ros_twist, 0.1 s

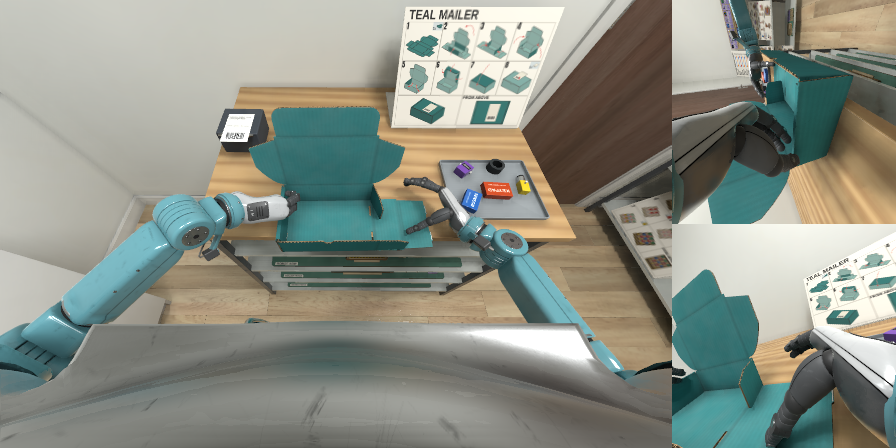R 445 -181 50, 18 92 -34, 96 -9 27, 96, tips -3 -18 117, 21 106 124, 4 106 125. L 440 133 80, 76 -1 -65, 1 100 0, 19, tips 17 -33 124, 21 -68 124, 4 -66 126. Base. Head 0 62. Camera 124 0 548, 47 0 -88, 0 -100 0

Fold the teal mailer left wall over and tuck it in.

right_twist: {linear: {x: -0.005, y: -0.022, z: 0.004}, angular: {x: 0.00, y: 0.00, z: 0.00}}
right_gripper: {position: 0.096}
right_thumb: {thumb_x: 0.049, thumb_y: 0.016, thumb_z: 0.016}
right_index: {index_x: 0.000, index_y: 0.000, index_z: 0.000}
right_middle: {middle_x: 0.000, middle_y: 0.000, middle_z: 0.000}
left_twist: {linear: {x: -0.004, y: -0.003, z: 0.018}, angular: {x: 0.00, y: 0.00, z: 0.00}}
left_gripper: {position: 0.052}
left_thumb: {thumb_x: -0.001, thumb_y: 0.060, thumb_z: 0.001}
left_index: {index_x: 0.000, index_y: -0.067, index_z: 0.000}
left_middle: {middle_x: 0.005, middle_y: -0.049, middle_z: -0.004}
cmd_vel: {linear: {x: 0.000, y: 0.000}, angular: {z: 0.00}}
head: {pan: 0.00, tilt: 0.00}
